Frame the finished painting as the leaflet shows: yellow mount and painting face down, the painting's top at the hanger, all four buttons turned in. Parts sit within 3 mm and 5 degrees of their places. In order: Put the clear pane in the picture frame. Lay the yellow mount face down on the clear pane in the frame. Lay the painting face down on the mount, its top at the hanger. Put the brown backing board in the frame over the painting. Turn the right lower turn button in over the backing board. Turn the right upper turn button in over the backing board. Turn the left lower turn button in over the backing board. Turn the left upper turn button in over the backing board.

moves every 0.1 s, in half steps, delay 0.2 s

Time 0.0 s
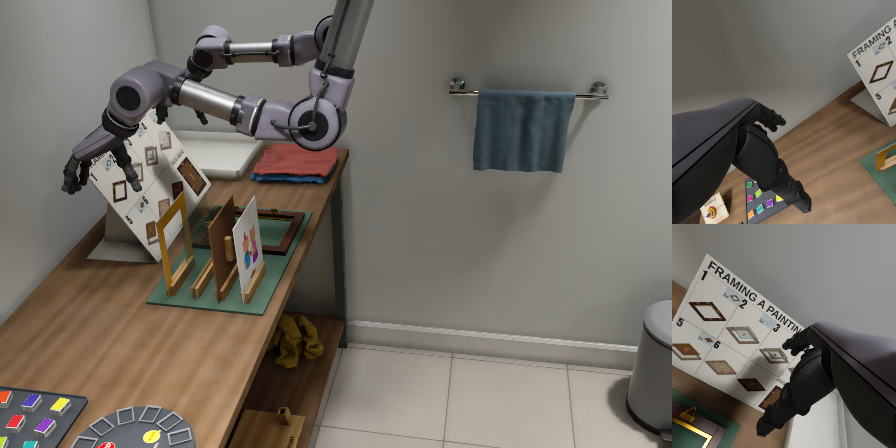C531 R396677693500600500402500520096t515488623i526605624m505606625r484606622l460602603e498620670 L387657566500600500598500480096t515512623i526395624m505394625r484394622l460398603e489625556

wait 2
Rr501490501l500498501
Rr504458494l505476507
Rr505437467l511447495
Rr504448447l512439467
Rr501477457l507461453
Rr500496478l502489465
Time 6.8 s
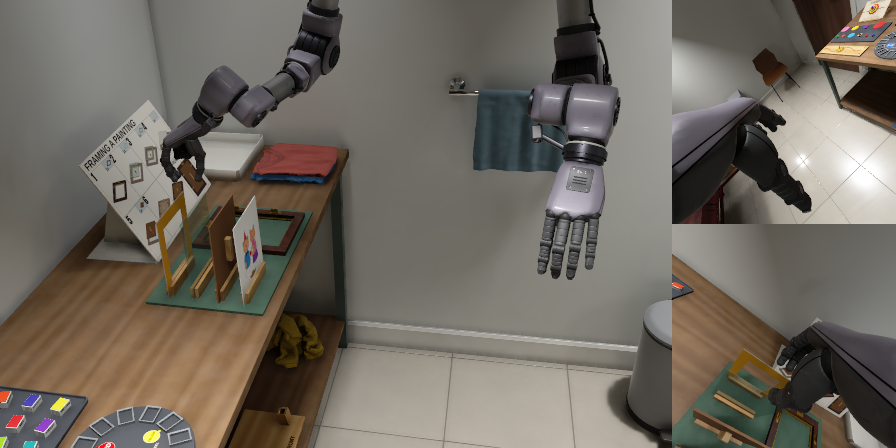C531 R415674608500600500402500520035t515522624i523572626m505572625r489540567l473537560e486628671 L582657496500600500542500591096t515512623i526395624m505394625r484394622l460398603e615625593

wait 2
R500506500e500506500 L500506500e500506500
R500514500e500514500 L500514500e500514500
R500514500e500516500 L500516500e500516500
R500506500
hold
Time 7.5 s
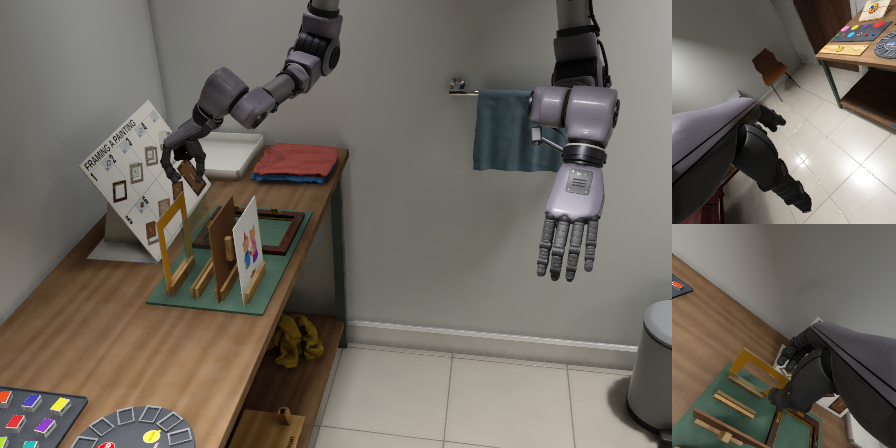C531 R415676608500600500402500520035t515522624i523572626m505572625r489540567l473537560e486631671 L582658496500600500542500591096t515512623i526395624m505394625r484394622l460398603e615627593

L500498500
hold
hold
R500518500t500503500i500496500m500497500
R500538503t500505500i499494500m500495500
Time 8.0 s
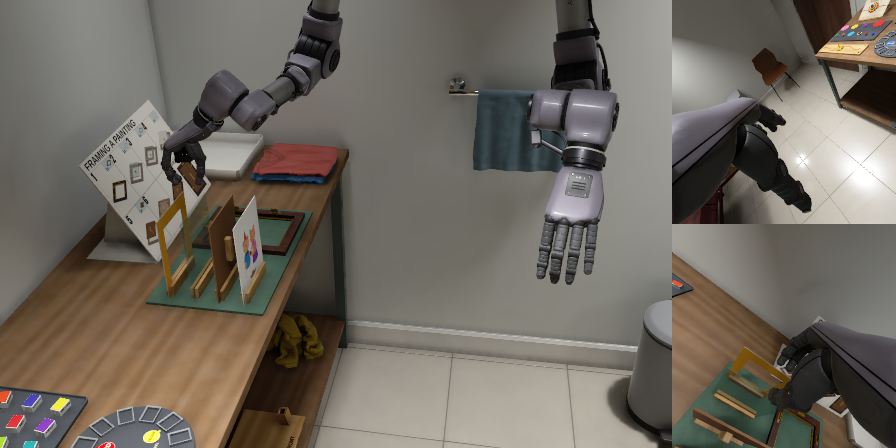C531 R414676608500600500402500520035t515522624i523572626m505572625r489540567l473537560e486631671 L582659496500600500542500591096t515512623i526395624m505394625r484394622l460398603e615627593

R502562504t500505500i499493500m500495500
R502576504500502500500t500505500i499493500m500495500
R500574503t500504500i499493500m500495500
R499558502t500504500i499493500m500495500
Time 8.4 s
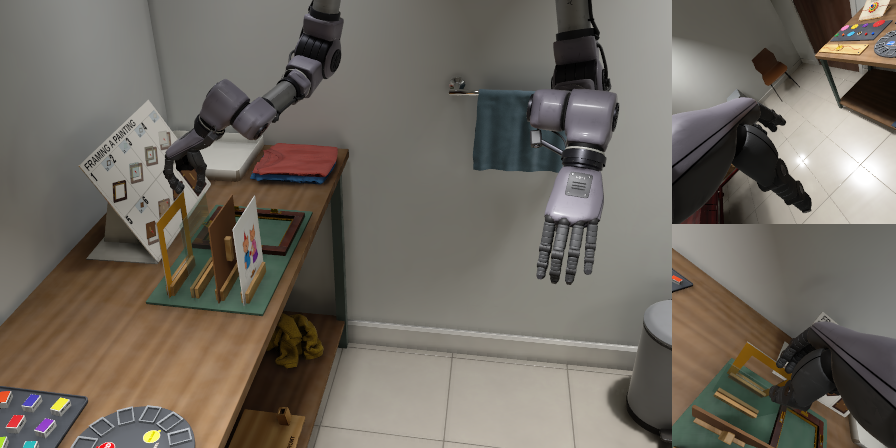C531 R414686608500600500402500520024t515527624i522565626m505567625r489540567l473537560e487631670 L582659496500600500542500591096t515512623i526395624m505394625r484394622l460398603e615627593

R499540502t500504500i499493499m500495500
R502526501t500504500i499493499m500495500
Rt500505500i499494500m500495500
Rt500505500i500495500m500495500
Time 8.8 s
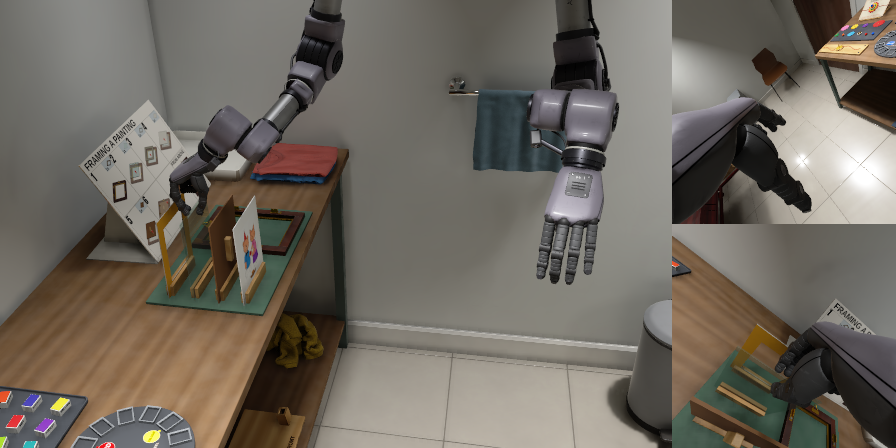C531 R414697609500600500402500521012t515531624i521557625m505561625r489540567l473537560e488631667 L582659496500600500542500591096t515512623i526395624m505394625r484394622l460398603e615627593

Rt500505500m500495500
R500500500t500505500m500495500
Rt500501500m500499500
Rt501514494i499491496m500494496r500500498l500500498
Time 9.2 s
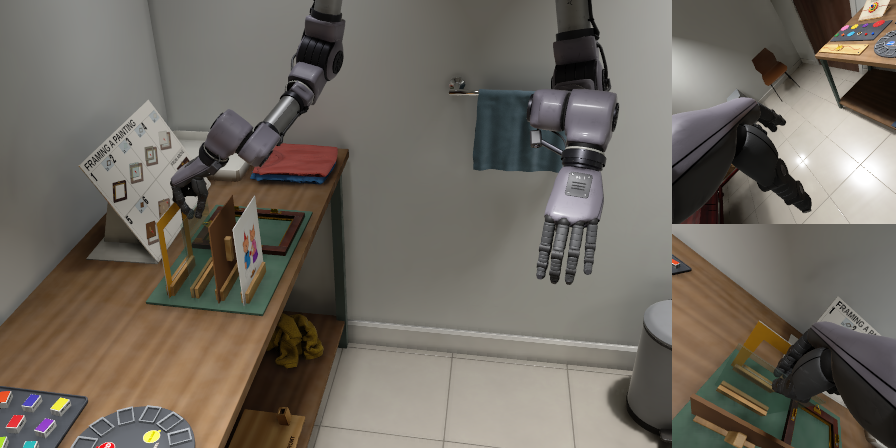C531 R415698609500600500402500521002t515536625i521552626m505555626r489540567l473537560e488631667 L582659496500600500542500591096t515512623i526395624m505394625r484394622l460398603e615627593

Rt503528486i499484492m500488492r500500497
Rt505537479i498478489m500484489r500500497l500500497
Rm500485491r500500497
Rr500500497l500500498
